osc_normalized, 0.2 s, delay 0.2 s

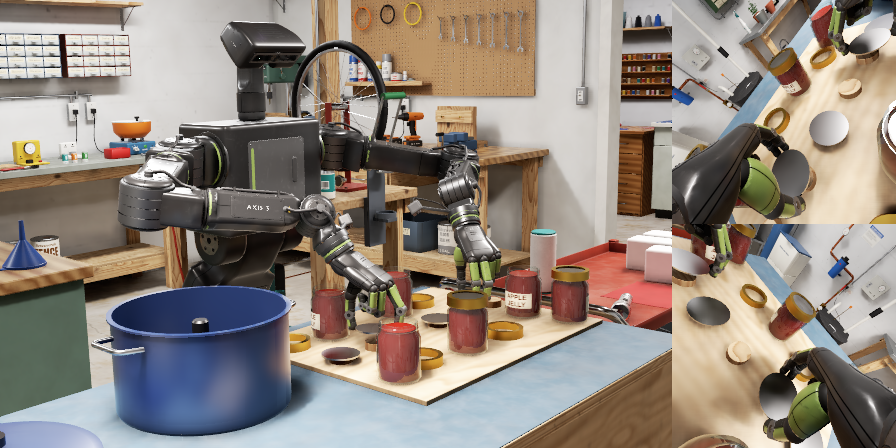R 515 -157 932, 0 -1 -100, 94 35 0, 64, tips 15 8 125, 23 87 126, 6 86 126, -10 40 64, -21 40 58. L 528 124 933, -1 0 -100, -87 49 1, 64, tips 15 -6 125, 24 -85 126, 6 -84 126, -10 -40 64, -21 -39 58. Base. Camera 1518 -1282 1383, -69 71 -17, 72 69 -3

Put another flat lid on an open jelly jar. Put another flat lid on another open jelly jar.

[-0.134, -0.008, 0.249, 0.003, -0.003, -0.087, -0.28, 0.000, 0.000, 0.000, 0.000, 0.000, 0.000, 0.000, 0.000, 0.000, 0.000, 0.000, 0.000, 0.000, 0.000, 0.000, 0.171, 0.094, 0.241, 0.000, 0.000, 0.000, -0.31, 0.000, 0.000, 0.000, 0.000, 0.000, 0.000, 0.000, 0.000, 0.000, 0.000, 0.000, 0.000, 0.000, 0.000, 0.000, 0.000, 0.000, 0.000]
